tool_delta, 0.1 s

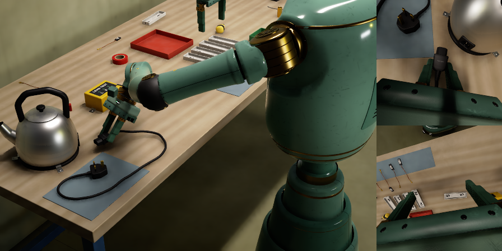R 60 741 1789, 0 100 0, -57 0 -82, 110. L -270 964 1457, -49 76 -42, -66 -1 75, 27. Base. Camera 1006, -1 54 84, 100 2 0

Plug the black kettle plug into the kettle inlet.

R500500500500500500500 L501506498488500513473 B500500500
